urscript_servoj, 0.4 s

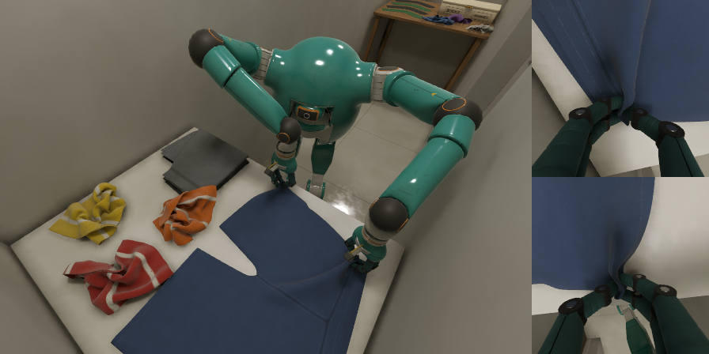R joints 145 44 -115 111 -67 57 16, 437 -35 832, 0 -1 -100, -42 -91 1, 0, tips 0 -9 145, 12 5 145, -12 4 145. L joints 130 55 -116 70 -63 68 -102, 641 235 826, 3 3 -100, -70 -71 -4, 0, tips 0 12 145, 12 -2 146, -12 -3 146. Torso joints 365. Base. Camera 967 52 1490, -63 -17 -76, -29 96 2
servoj([2.5362, 0.7732, -2.0156, 1.9337, -1.1779, 0.9897, 0.2855]) # right
rq_move(255) # right
set_thumb([0.000, -0.009, 0.145]) # right
set_index([0.012, 0.005, 0.145]) # right
set_middle([-0.012, 0.004, 0.145]) # right
servoj([2.2728, 0.9640, -2.0234, 1.2150, -1.0986, 1.1929, -1.7803]) # left
rq_move(255) # left
set_thumb([0.000, 0.012, 0.145]) # left
set_index([0.012, -0.002, 0.146]) # left
set_middle([-0.012, -0.003, 0.146]) # left
set_torso([0.365])
set_base([0.000, 0.000, 0.0000])

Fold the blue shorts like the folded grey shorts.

servoj([2.5902, 0.8138, -1.9766, 1.9580, -1.1317, 1.0442, 0.2790]) # right
set_thumb([0.000, 0.017, 0.129]) # right
set_index([0.012, -0.013, 0.135]) # right
set_middle([-0.012, -0.016, 0.135]) # right
servoj([2.3254, 0.9691, -2.0370, 1.2535, -1.1208, 1.2476, -1.7411]) # left
set_thumb([0.000, -0.016, 0.129]) # left
set_index([0.012, 0.019, 0.134]) # left
set_middle([-0.012, 0.017, 0.134]) # left
set_base([0.000, 0.000, -0.0001])
